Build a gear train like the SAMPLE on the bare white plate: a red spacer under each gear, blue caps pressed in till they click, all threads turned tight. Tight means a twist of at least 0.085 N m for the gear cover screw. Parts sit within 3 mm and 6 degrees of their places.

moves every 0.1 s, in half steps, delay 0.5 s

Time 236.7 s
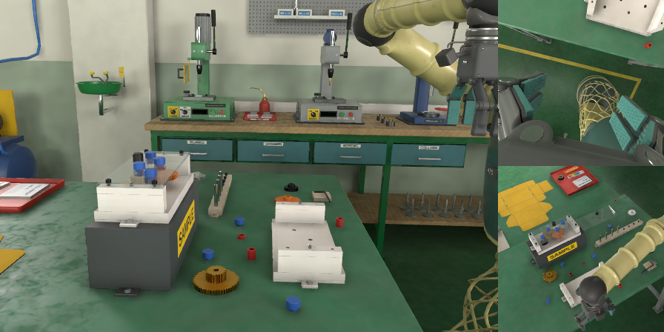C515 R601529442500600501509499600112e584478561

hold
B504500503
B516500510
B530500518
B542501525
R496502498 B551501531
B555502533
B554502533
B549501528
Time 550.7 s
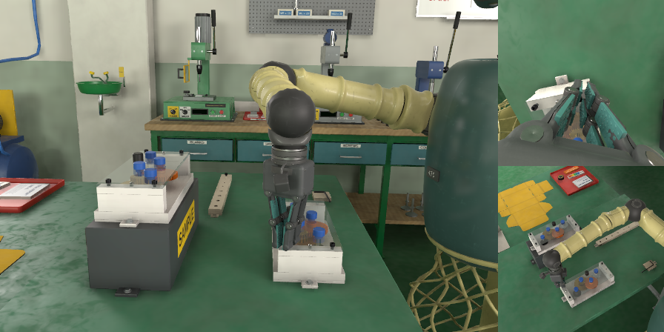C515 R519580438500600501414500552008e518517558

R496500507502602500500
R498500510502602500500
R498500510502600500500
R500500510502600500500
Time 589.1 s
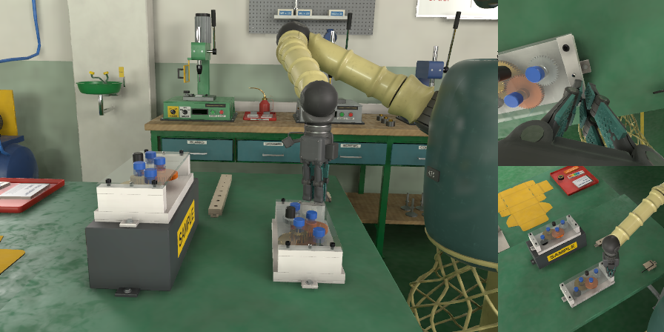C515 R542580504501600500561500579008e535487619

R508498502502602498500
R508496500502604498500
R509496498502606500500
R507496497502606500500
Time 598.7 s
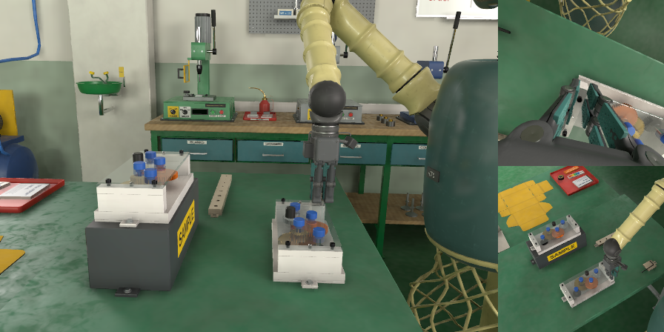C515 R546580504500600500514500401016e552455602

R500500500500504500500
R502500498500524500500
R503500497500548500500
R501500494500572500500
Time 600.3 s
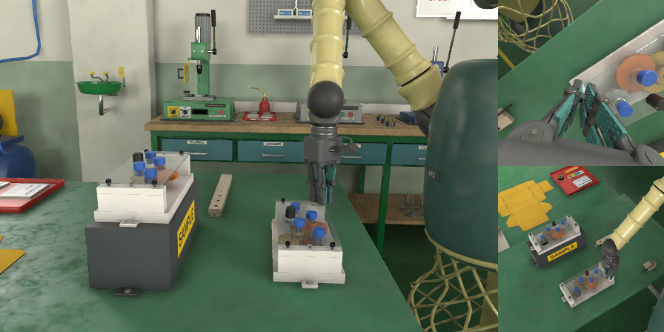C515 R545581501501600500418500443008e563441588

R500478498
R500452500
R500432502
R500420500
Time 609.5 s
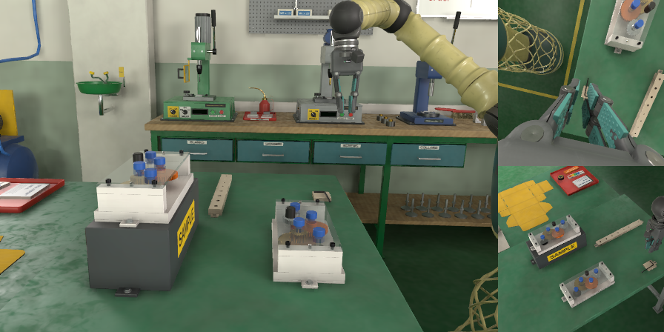C515 R566531545504600492400505508017e626464652

R500500500
hold
hold
R500518498500500504514
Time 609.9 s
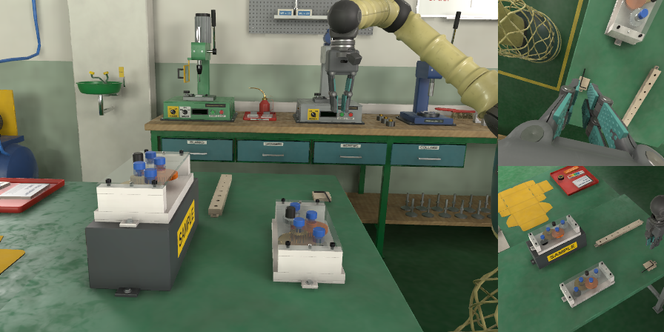C515 R562531549500600500400500501017e626464651

R502540498501500510500
R504562498500500516500
R504576498500500520500e499514514
R506586499500500522500e493518511
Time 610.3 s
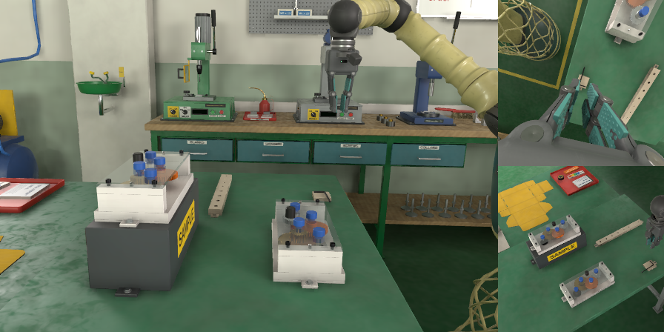C515 R562531550499600501400499500017e626464651

R504592496500500524500e491516507
R506592497500500524500e488514501
R506592497500500524500e484512496
R506592497500500524500e479514490
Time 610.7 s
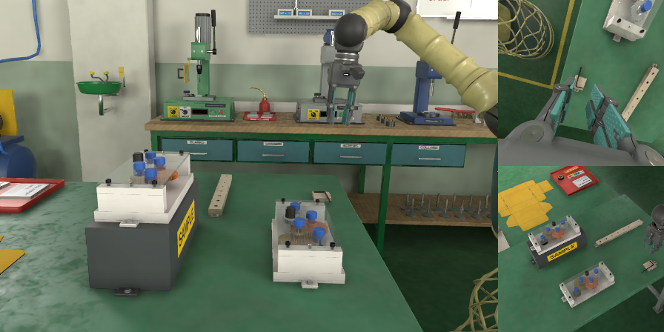C515 R563541549491600501400491500031e626464652

R506592497500500524500e471520487
R504588496502500524500e463524484
R504582496500498522500e462528482
R504568498500498518500e465530486
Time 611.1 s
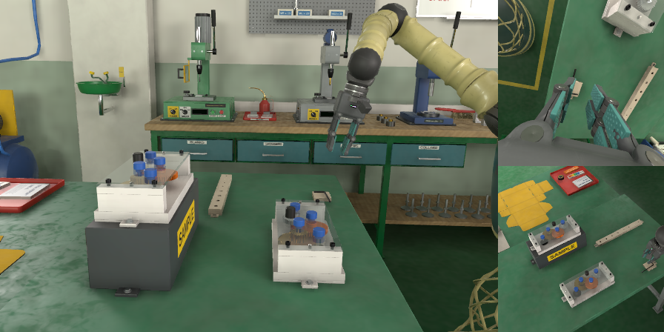C515 R564562549473596501404473501031e624468654

R504548498501500512500
R504524498499500506500
hold
hold
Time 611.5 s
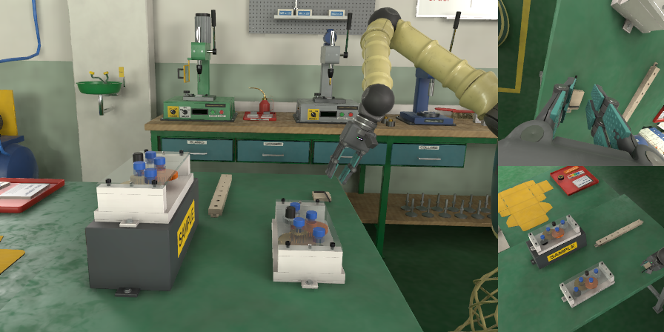C515 R565582549457590501410457500031e617472650

hold
R490512501500500500483
R484522502
R484524502
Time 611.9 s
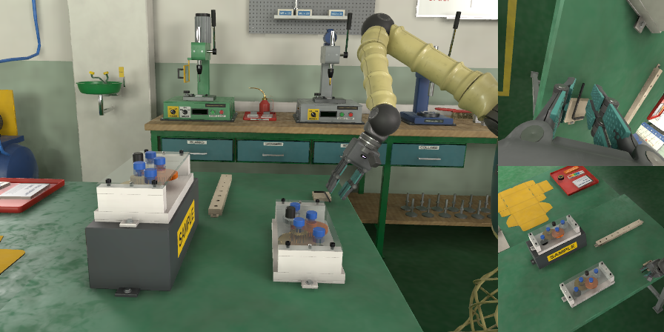C515 R565590548450587501413450500031e612477648

R488520501
R490516499
R492514499
R496510500
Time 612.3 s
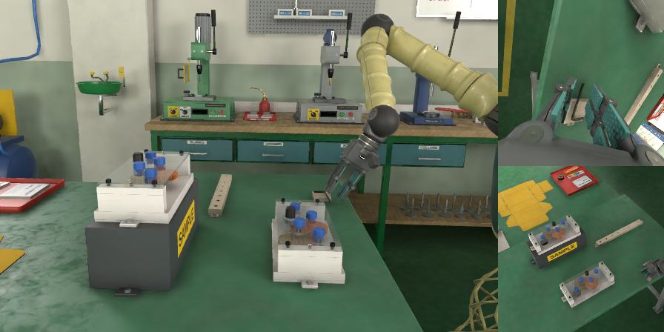C515 R564592549450587501413450500021e611477648

hold
hold
R500498500500498500487
hold
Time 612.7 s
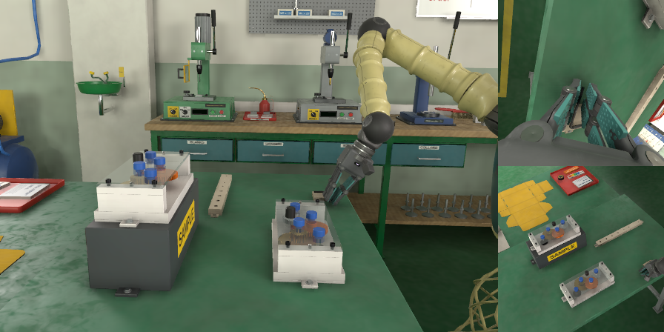C515 R561596549450587501413450500014e608480647

hold
R500500498
hold
hold
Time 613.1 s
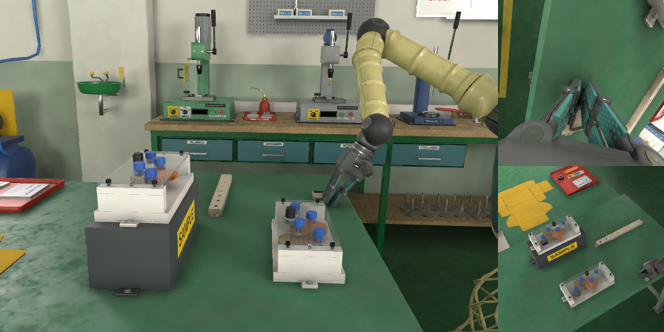C515 R561597549450587501413450500013e608481647

R500500500
hold
hold
R500480500e510494505
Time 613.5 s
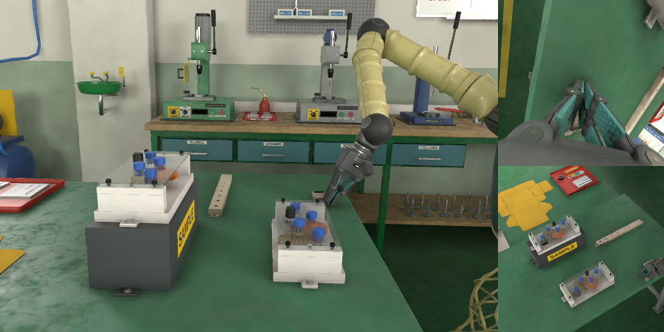C515 R561597549450587500413450499004e608481647

R500458500e521480508
R500444498e527470507
R500436498e531466507
R498436498e532466505
R496440496498502498500e530470505
R487452485489512489500e516486504
R479466474480522480500e500504502
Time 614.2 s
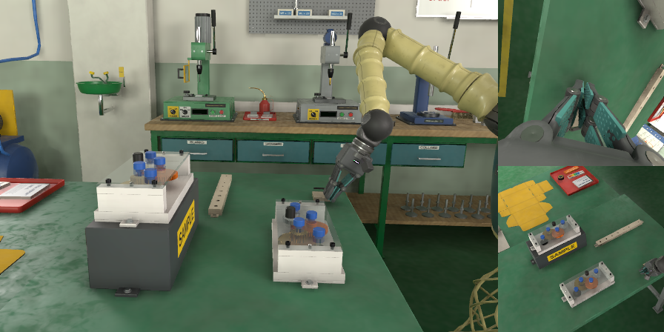C515 R561593549450587500413450499004e610479648

R469474465473530471500e488518503
R466476460467532467500
R464476458465534466500
R464476456465534466500
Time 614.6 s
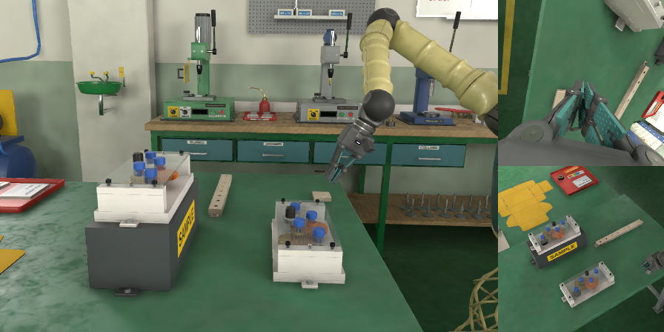C515 R560578548452588499412452502004e617471650

R464480454465534466500e469546505
R462482456465536466500e469552507
R462488458463536466500
R464494456463534466500
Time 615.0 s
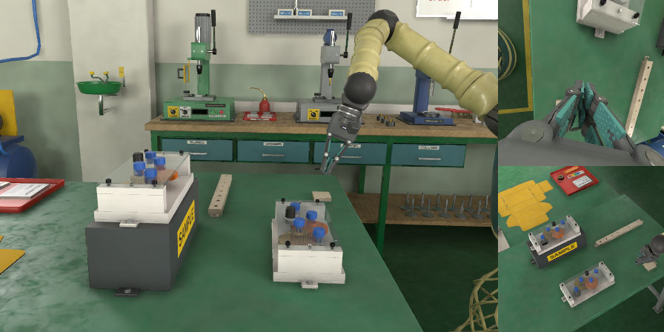C515 R555572541469595491408472527004e615474650

R464498456465534466500
R464504456465536466500
R464510456465536466500
R464512456465536468500e473574507
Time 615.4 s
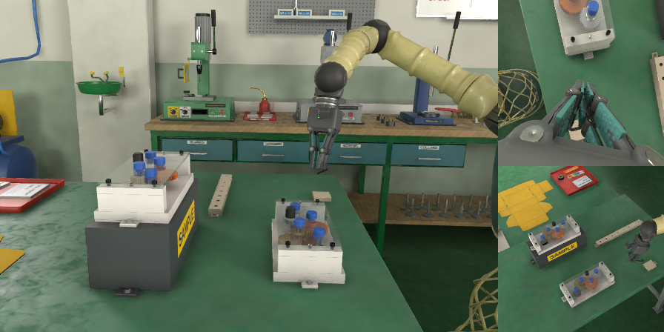C515 R545567530491595469418511556004e607486650

R462516456465536468500e475578508
R462518458463536466500e476578504
R464518458465534466500
R468516461467532471500
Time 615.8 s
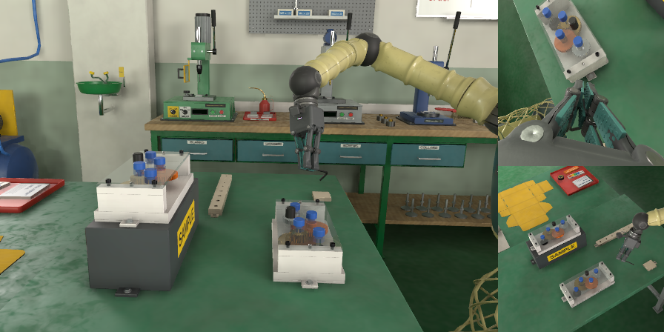C515 R538566522503586449439542567004e602494650

R475514467474526477500
R484512480483518484500
R493508489491508493500
hold
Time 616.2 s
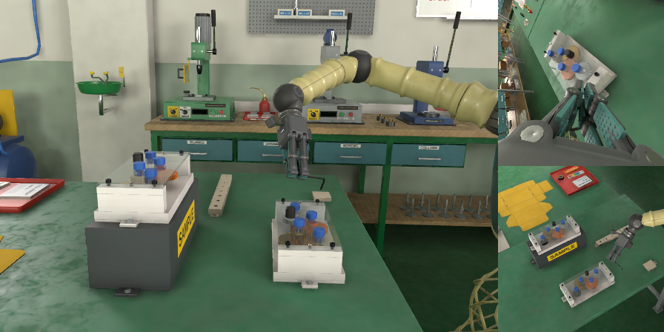C515 R530568512506568427472571564004e596510650

R502500500500500500500
hold
R502502498
R501506494500498500500
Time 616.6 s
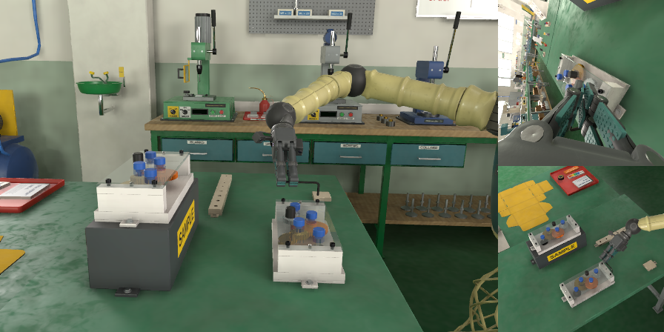C515 R524571505502551414499586551004e593522650

R499508490500496500500
R499508492500496500500
R498508496
R500506498
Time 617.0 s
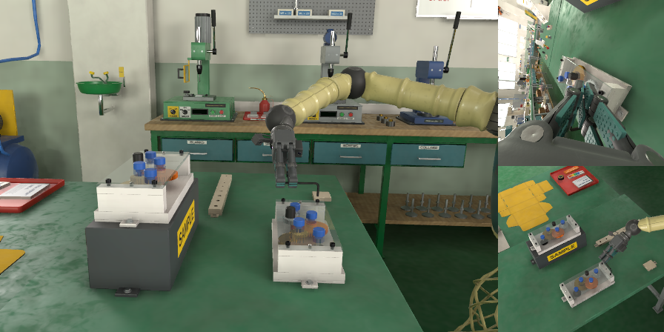C515 R524571505502551414499586551004e593522650

R500506500
hold
hold
hold
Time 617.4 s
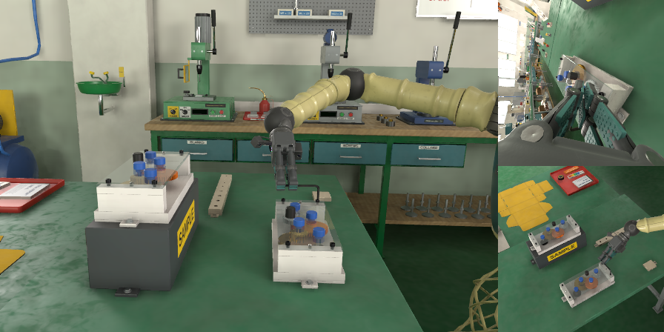C515 R524573504504551414498586551004e592523649

hold
hold
R502500504500506500500
R501500508500512500500
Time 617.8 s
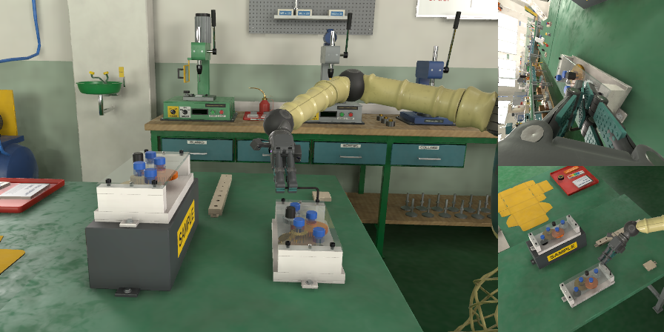C515 R524574504504551414498586551004e592524648

R503498510500516500500
R503498508502514500500
R503500508502514500500
R503500508502514498500
R503500510502516498500
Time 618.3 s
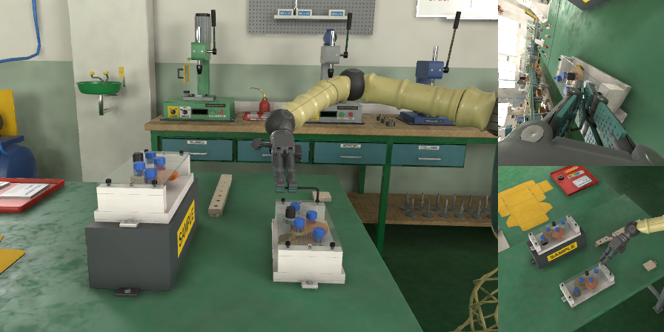C515 R524574504501551414500586551004e592524649

R503500508500514500500
R503498506500508500500
R502500502
hold
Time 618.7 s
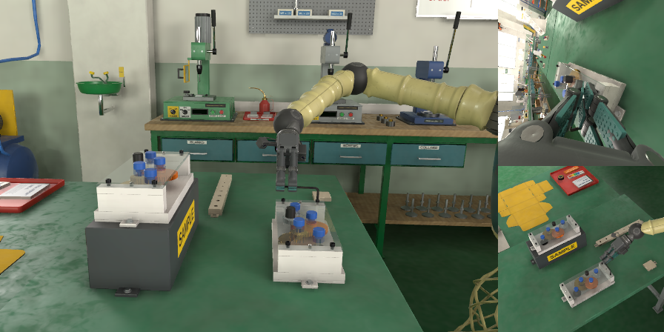C515 R524574507491551414505586550005e595518652

hold
R502498504500506500500
R503498508500514500500
R505498511502516498500
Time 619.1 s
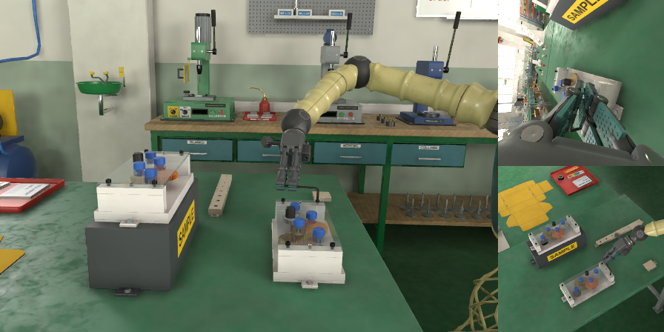C515 R525574508484551415509586550004e598513653

R505498511502514498500
R505498509500514498500
R505498511500516498500
R505498509502516498500
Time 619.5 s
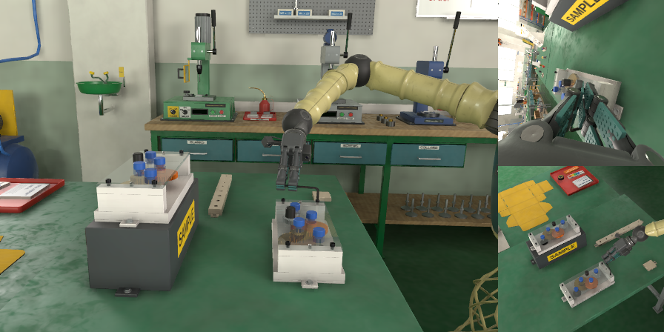C515 R525574509481550416511586549004e598511653

R505498509502514498500
R503498506500508498500
hold
hold
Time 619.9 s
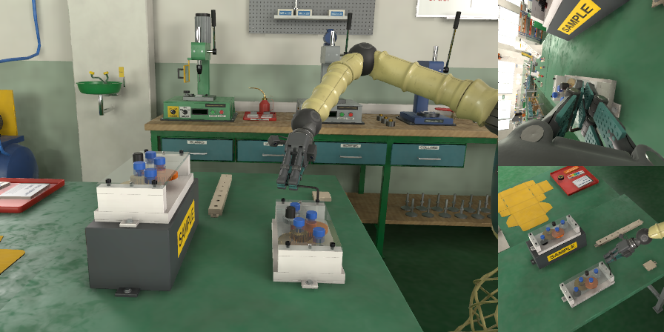C515 R526574511471550419517586548005e601501652

R498498496500494498500
R497496492500488500500
R497490494498490500500
R498484498498496500500e501518512
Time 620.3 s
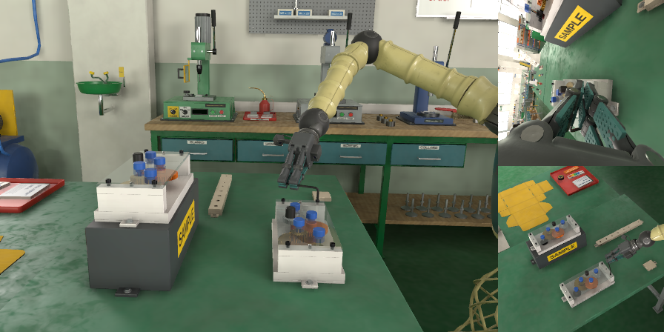C515 R526574512465551422521586547005e603491649

R500486498e501506506
Re500504502
hold
hold
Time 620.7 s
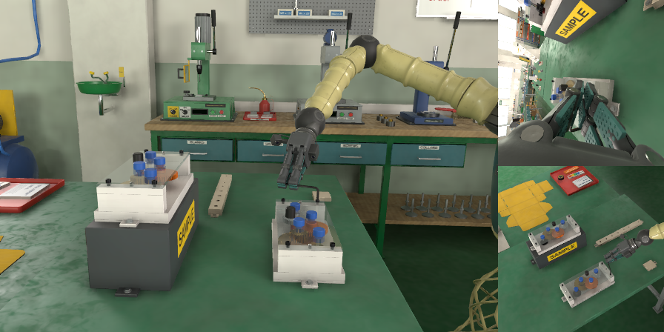C515 R526574511469552420518586548005e602495650

R490488499500496500500
R478478496500492500500
R455482491500486500500
R437494490500478500500
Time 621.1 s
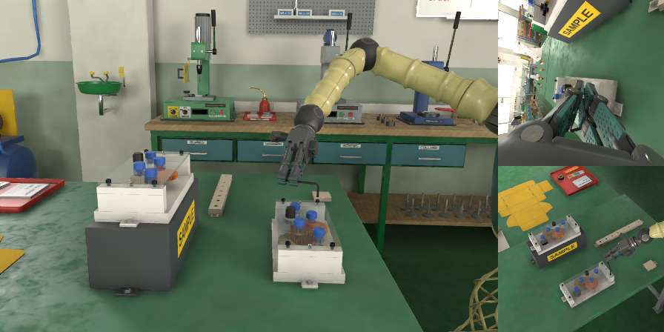C515 R526572511470551419518586548004e602497652

R427504489498476500500
R429510489496476500500
R445510490498482500500
R463510492498488500500
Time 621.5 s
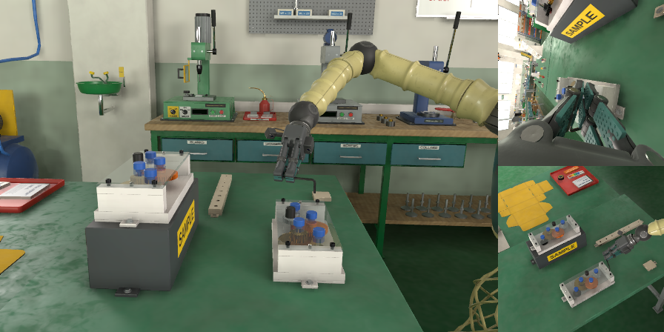C515 R522569510474551418516586549004e601500652

R482504494
hold
hold
hold
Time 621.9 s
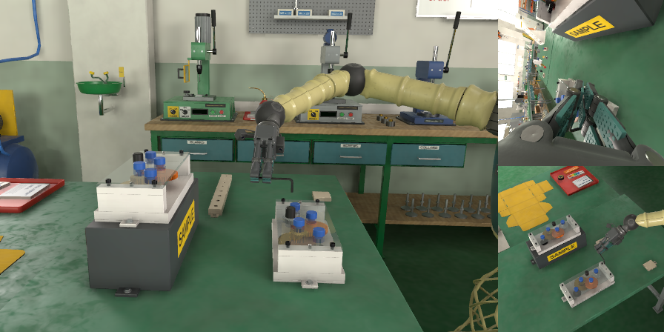C515 R505570508491551415506586551004e590522645

hold
hold
R498502498502496502500
R499504494502490502500
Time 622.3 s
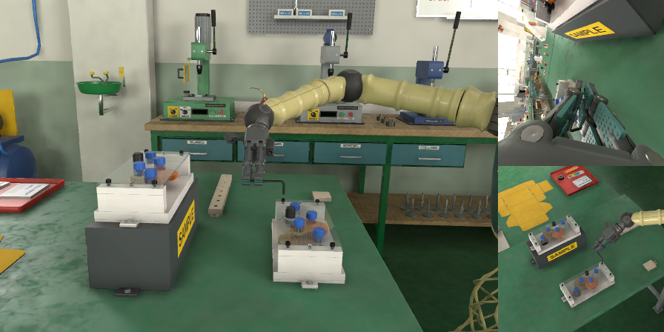C515 R503571507493550414505586550004e589524644

R499506490500488502500
R497506492500488502500
R498506496500490500500
R500506496
R500506496
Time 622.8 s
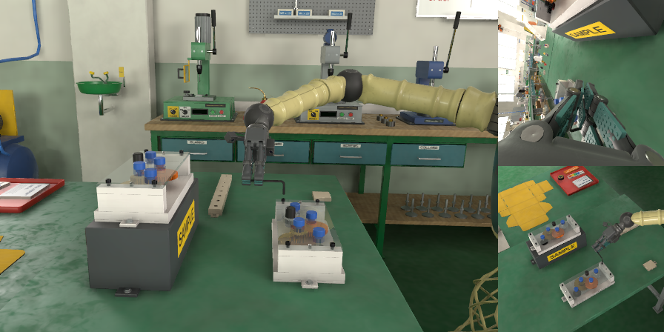C515 R503571507493551414504586551004e588524643

R500506498
R500506500
hold
hold
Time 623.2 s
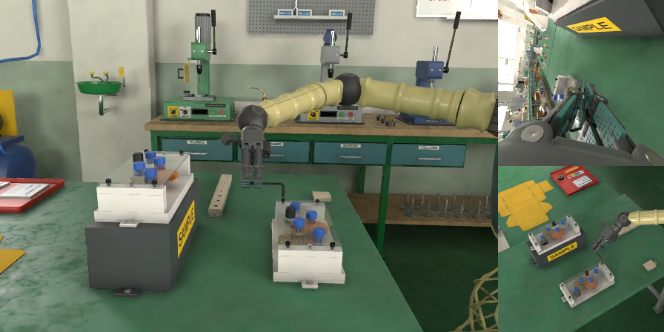C515 R502572506500551414498586551004e586528640

R502502504502506502500e505502511
R501502508502512502500e512494519
R501502510500514502500e514482520
R501502512500516502500e514480520
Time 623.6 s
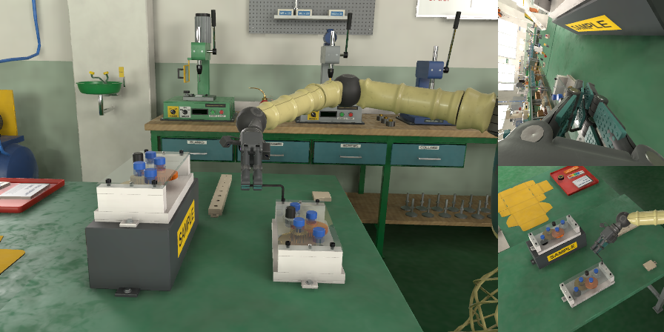C515 R502573505501551414499586551004e586529640

R501502510502516502500e514480520
R503502510502514502500e513478515
R503502510502514502500e513472513
R503502510502514500500e513470511
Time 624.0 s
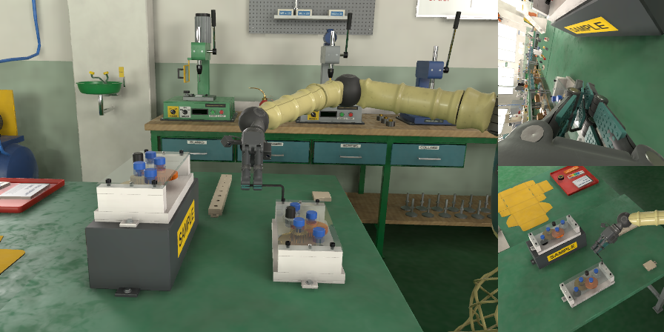C515 R502573506497551414501586551004e587528642

R503502506502508502500e508478505
R502502502502502502500
hold
hold
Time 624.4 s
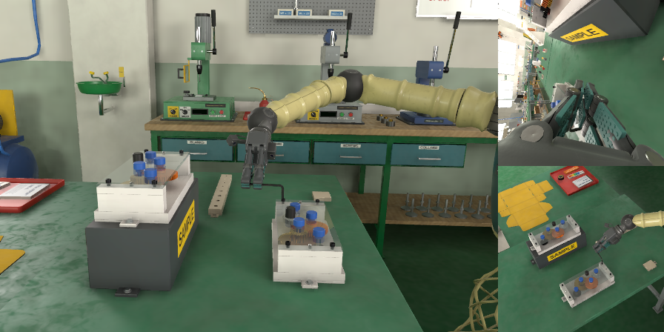C515 R503573508486550415507586550004e590524645

R502502502502506502500
R503502506502512502500
R505502509502514502500
R505502511502516500500
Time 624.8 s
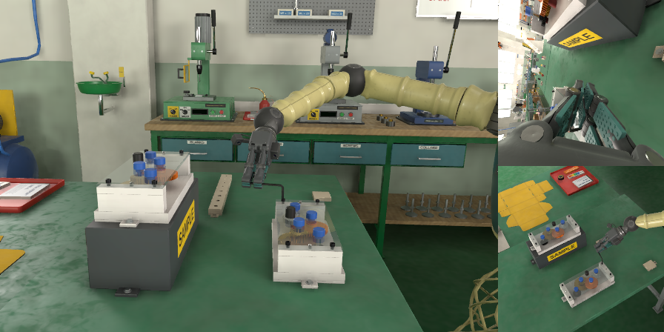C515 R503573510480551416510586550004e592520647

R503502510502516500500
R505502509504514502500
R505502509504514502500
R505502509502514500500
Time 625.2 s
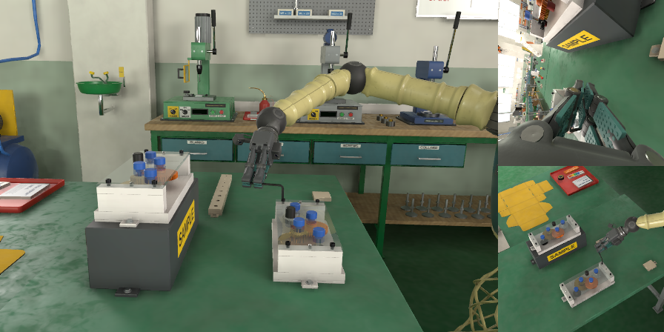C515 R504573511476551417513586549005e593517648

R504502504502508500500
hold
hold
R496500496500494500500
